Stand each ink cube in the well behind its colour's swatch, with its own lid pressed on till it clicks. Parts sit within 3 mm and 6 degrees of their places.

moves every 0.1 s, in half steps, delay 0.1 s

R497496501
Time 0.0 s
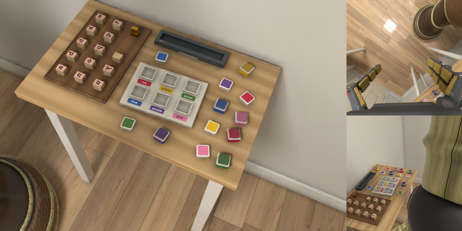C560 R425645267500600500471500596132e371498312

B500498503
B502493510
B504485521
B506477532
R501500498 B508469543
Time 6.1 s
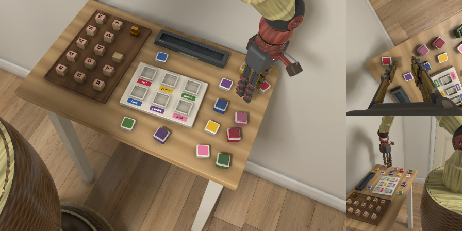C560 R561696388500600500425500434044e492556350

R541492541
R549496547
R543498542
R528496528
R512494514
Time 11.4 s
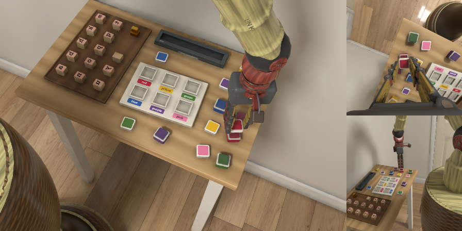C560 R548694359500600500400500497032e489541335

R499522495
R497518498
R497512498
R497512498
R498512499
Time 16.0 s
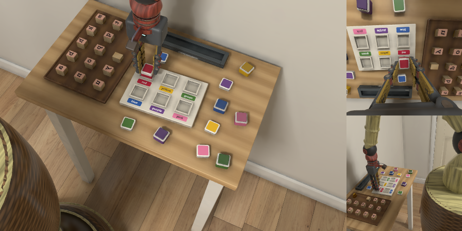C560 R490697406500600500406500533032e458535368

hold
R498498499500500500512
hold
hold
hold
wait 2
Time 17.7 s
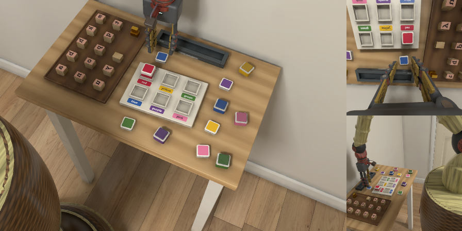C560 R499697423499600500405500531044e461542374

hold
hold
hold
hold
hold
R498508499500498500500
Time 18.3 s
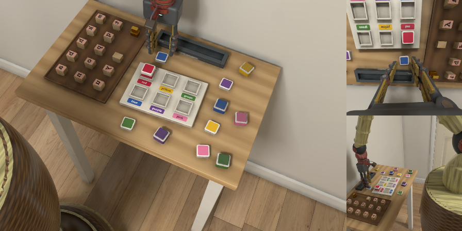C560 R500697423500600500405500531044e461542374

R498522499500496500500
R498530499
R498526499500498500491
R498516499
R497510498
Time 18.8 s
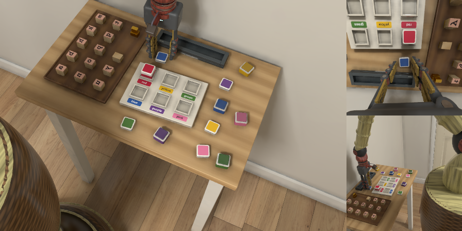C560 R500703423499600500404499529044e462548376

hold
hold
R498496499501500498479
hold
hold
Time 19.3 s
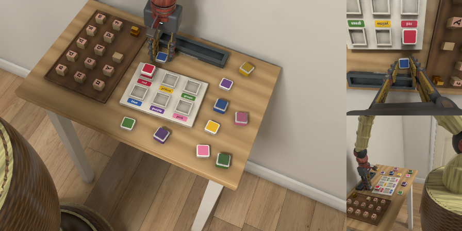C560 R500704423500600500404500529033e462548376

hold
hold
hold
R497474498
R501448494
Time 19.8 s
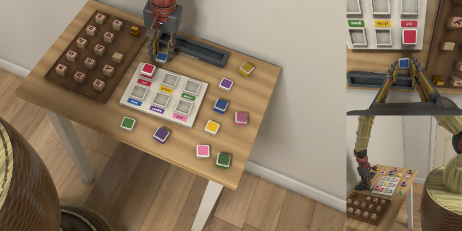C560 R500704423500600500404500529032e462547376

R519426479500502500500
R542428457499504502500
R565452438499506502500
R579480426499506502500
R584498417498506499500
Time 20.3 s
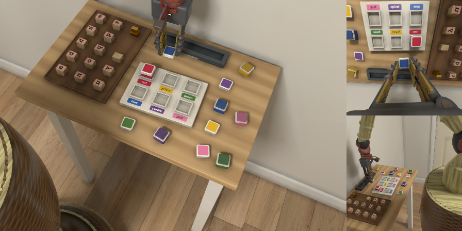C560 R509690414500600500405499532032e467538366

R586498418498506499500
R585496420499506497500
R582494421499506497500
R578496423499506497500
R571496428498506499500
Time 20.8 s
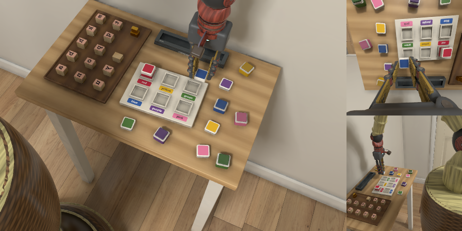C560 R529690396500600500407499536032e476539356

R554498444
R538496464
R517496482
hold
hold
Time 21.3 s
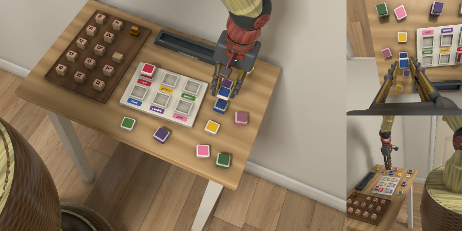C560 R542691383500600500408500539032e483541348

R498496499
hold
hold
hold
hold
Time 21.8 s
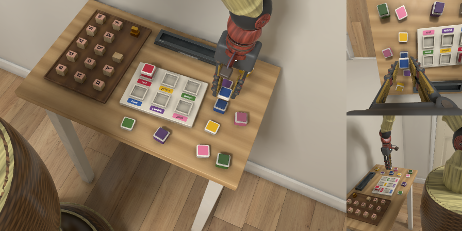C560 R542691383500600500408500539032e483541348

R493506491500502500500
R492516486
R490526485
R494524490
R496522495
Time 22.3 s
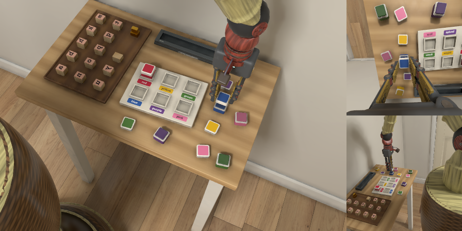C560 R541695381499600500408500540032e484543348

R498518499
R496514500
R497512498
R497512498
R497514498
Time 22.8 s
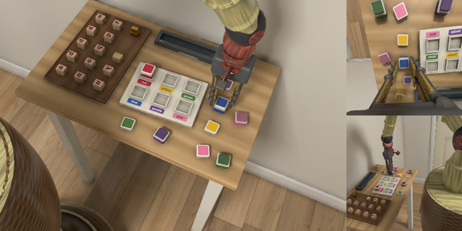C560 R541700381500600500408500540032e485547349

R497514498
R497520498
hold
hold
R497516498
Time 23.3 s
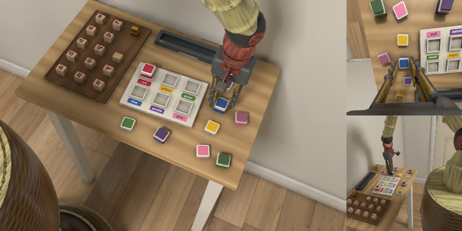C560 R541700381500600500408500540032e486549349

R497498498501500498500
R494474499
R484440500
R468412502500498500500
R437426504
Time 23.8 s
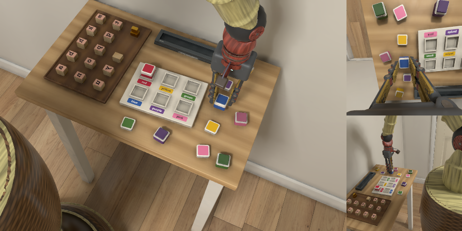C560 R540694382501600500408500540032e484544348

R409458509499496502500
R394486514
R392494517
R393496516500498500500
R392496513502496501500
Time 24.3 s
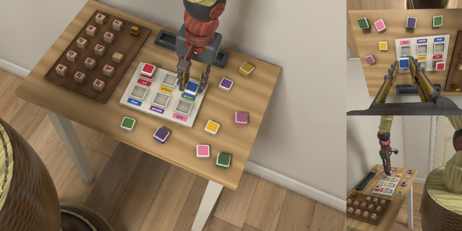C560 R514686385501600500407501537032e469528351

R392496513
R392498513501498503500
R400500512499498502500
R411504512499496502500
R437512509
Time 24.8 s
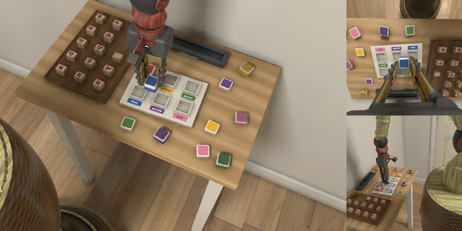C560 R489687389501600500406501535032e457523356

R461518503
R486514501
R494506499
hold
hold
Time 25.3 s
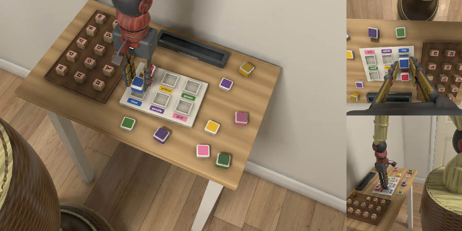C560 R484690390500600500406500534032e456525359

hold
R498496499
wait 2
R498508499
R500518500
R499522497
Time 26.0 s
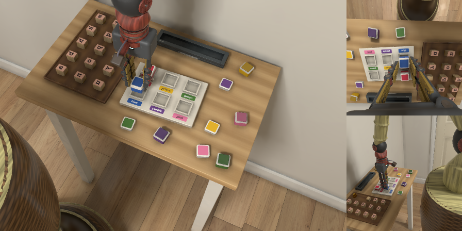C560 R484691390500600500406500534032e456527359

R500516500
R498512499
R498508499
R497506498
R498506499
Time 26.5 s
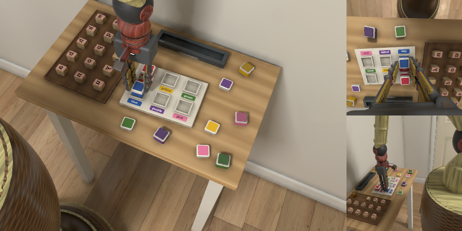C560 R484696390500600500406500534032e458530361

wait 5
R498498499
hold
hold
R500498500500500500512
hold
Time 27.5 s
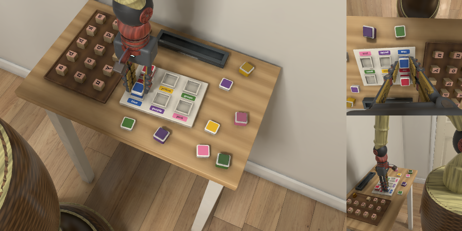C560 R484697390500600500406500534032e458530361

hold
hold
hold
hold
hold
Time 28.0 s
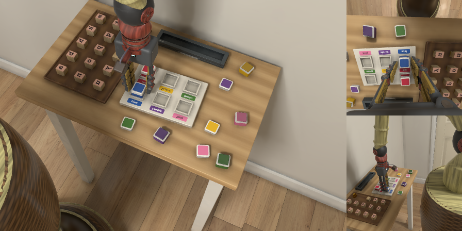C560 R485697390500600500406500534044e458530361

hold
R498486496
R496466495
R491458472501498498500
R481470430501496498500
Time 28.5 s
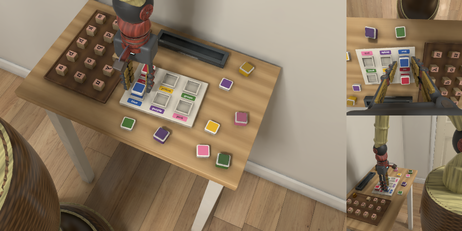C560 R484692389500600500406500534044e456526358

R470494398500494500500
R470508394500494500500
R476518418499494502500
R485528451
R495524481
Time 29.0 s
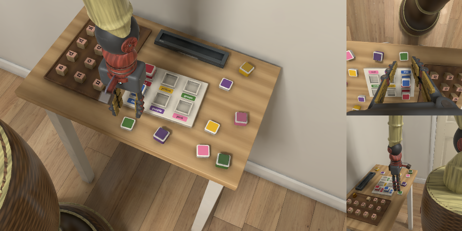C560 R479695367500600501404500529044e459524350

R495514492
R498502496
hold
hold
hold
